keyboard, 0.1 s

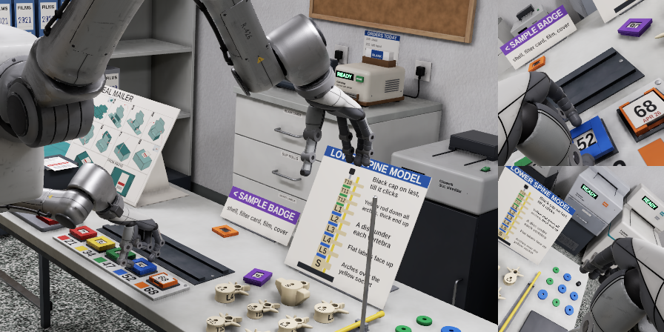R 153 381 1308, 0 100 0, 77 0 64, 104, tips 9 -10 133, 25 112 135, 7 113 135, -11 113 131. L -206 757 1702, 8 100 -6, -73 2 -68, 25, tips 15 -21 122, 17 -74 124, 7 -49 68, -11 -47 60. Base. Camera 782, 1 29 96, 100 -5 0

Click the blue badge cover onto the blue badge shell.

L> x15 thumb -1 2 0 index 0 -2 1
